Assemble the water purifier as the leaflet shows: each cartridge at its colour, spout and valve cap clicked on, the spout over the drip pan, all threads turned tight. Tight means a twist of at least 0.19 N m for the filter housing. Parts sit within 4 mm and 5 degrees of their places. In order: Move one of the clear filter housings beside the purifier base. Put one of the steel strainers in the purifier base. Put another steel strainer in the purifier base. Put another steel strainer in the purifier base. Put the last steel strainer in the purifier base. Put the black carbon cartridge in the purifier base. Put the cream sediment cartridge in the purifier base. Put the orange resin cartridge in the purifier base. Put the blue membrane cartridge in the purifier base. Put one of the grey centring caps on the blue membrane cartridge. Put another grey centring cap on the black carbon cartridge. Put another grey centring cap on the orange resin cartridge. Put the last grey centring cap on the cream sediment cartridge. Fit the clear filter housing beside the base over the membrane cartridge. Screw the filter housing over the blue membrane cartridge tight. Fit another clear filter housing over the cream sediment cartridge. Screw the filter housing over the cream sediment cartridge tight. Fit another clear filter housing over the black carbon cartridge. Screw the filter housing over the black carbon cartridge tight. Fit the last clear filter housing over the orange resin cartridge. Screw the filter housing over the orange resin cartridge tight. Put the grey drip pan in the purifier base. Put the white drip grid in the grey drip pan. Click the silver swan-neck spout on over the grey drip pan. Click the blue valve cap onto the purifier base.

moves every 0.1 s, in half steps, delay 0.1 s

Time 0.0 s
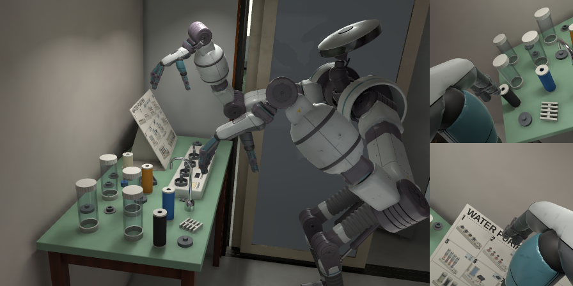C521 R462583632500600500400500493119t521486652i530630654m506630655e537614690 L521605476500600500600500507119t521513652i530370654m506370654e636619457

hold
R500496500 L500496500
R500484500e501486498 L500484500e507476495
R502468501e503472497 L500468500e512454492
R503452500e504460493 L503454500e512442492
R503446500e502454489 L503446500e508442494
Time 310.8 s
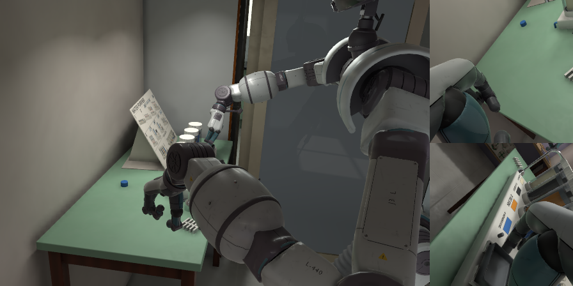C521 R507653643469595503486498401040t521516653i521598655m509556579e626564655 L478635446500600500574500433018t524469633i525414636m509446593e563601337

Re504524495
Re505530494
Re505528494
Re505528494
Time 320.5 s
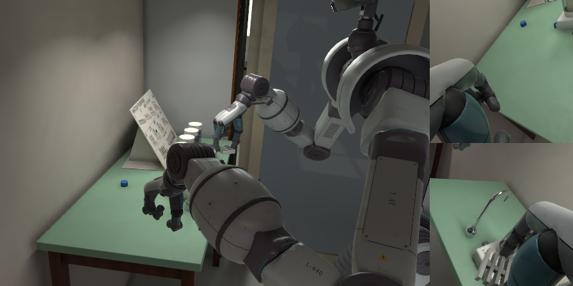C521 R523620564497600498410497456029t522523653i522590654m509556579e630632617 L478635445500600500574500433018t524469633i525414636m509446593e563601336

R499480619501522498500e534476522
R492482618503522497500e521478521
R486480619504522498500e510478522
R478480616503520500500e499478523
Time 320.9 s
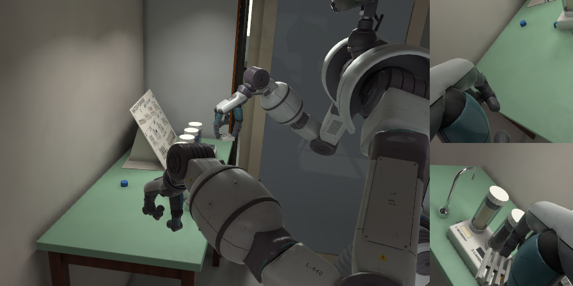C521 R522616588498600498405497470029t522523653i522590654m509556579e635628621 L478634446500600500574500433018t524469633i525414636m509446593e563601336

R473482615501520498500e493478523
R468484615501522498500e485476524
R466488614503522500500e484478521
R465504613502522501500
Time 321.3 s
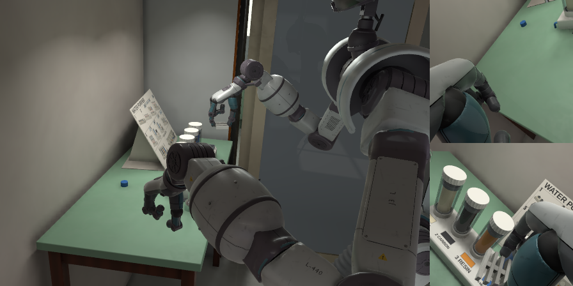C521 R516612611498600498401498484029t522523653i522590654m509556579e633623625 L478634446500600500574500433018t524469633i525414636m509446593e563601337

R465518610502522501500
R467544601503522500500
R472566590503520500500
R479590569502520501500
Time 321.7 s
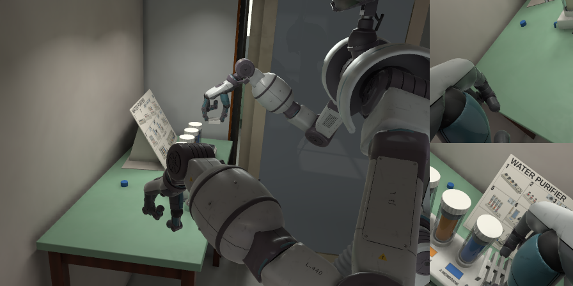C521 R509617633498600499400498499029t522523653i522590654m509556579e632623626 L478635446500600500574500433018t524469633i525414636m509446593e563601337

R485604551503520503500e514542459
R491608529504518501500
R494602516503514500500
R496582507502510501500
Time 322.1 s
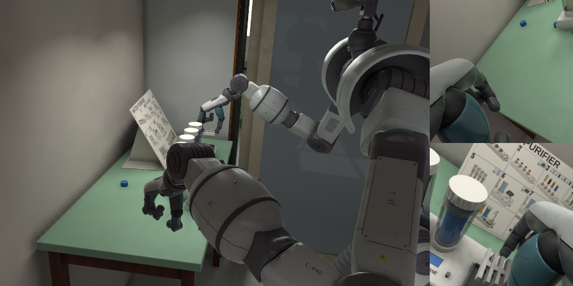C521 R507638643498600499401498512029t522523653i522590654m509556579e634630619 L478635446500600500574500433018t524469633i525414636m509446593e563601337

R500560503502504501500
R501534498
hold
hold
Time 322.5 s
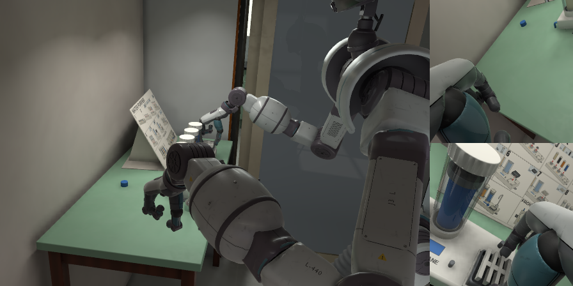C521 R506648643498600500401498514029t522523653i522590654m509556579e636633615 L478634446500600500574500433018t524469633i525414636m509446593e563601337

hold
hold
R497502500
R497504500
R497506500
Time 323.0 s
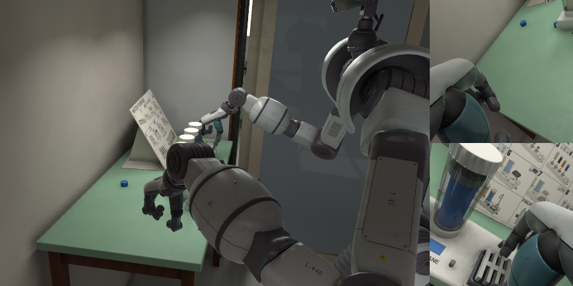C521 R506648643498600500401498514029t522523653i522590654m509556579e636633615 L478635446500600500574500433018t524469633i525414636m509446593e563601337

R500508500
R500510500
R500508500
hold
